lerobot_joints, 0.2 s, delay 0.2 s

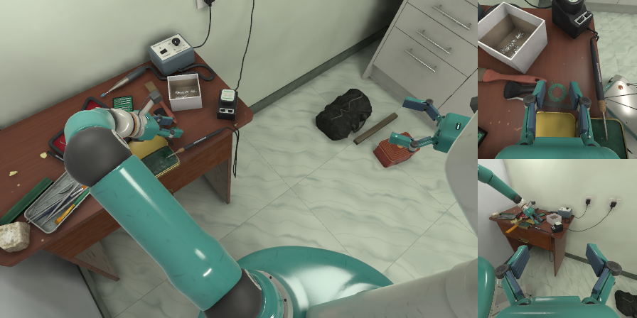R joints 13 10 123 74 62 43, 464 -110 260, 37 91 -21, 93 -37 4, 96. L joints 45 35 90 43 51 58, 513 440 28, 51 -50 -69, -70 -72 0, 43. Torso joints 421. Camera 11 202 802, 48 3 -88, 13 -99 4
{"right_j1.pos": 13.3, "right_j2.pos": 10.3, "right_j3.pos": 122.9, "right_j4.pos": 73.7, "right_j5.pos": 61.6, "right_j6.pos": 43.2, "right_grip.pos": 100, "left_j1.pos": 45.4, "left_j2.pos": 34.6, "left_j3.pos": 89.9, "left_j4.pos": 42.9, "left_j5.pos": 51.3, "left_j6.pos": 58.2, "left_grip.pos": 45, "t1.pos": 421.1}

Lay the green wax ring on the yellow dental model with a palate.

{"right_j1.pos": 13.2, "right_j2.pos": 10.4, "right_j3.pos": 122.9, "right_j4.pos": 73.7, "right_j5.pos": 61.5, "right_j6.pos": 43.2, "right_grip.pos": 100, "left_j1.pos": 45.7, "left_j2.pos": 36.1, "left_j3.pos": 89.9, "left_j4.pos": 43.6, "left_j5.pos": 50.3, "left_j6.pos": 56.6, "left_grip.pos": 45, "t1.pos": 421.0}
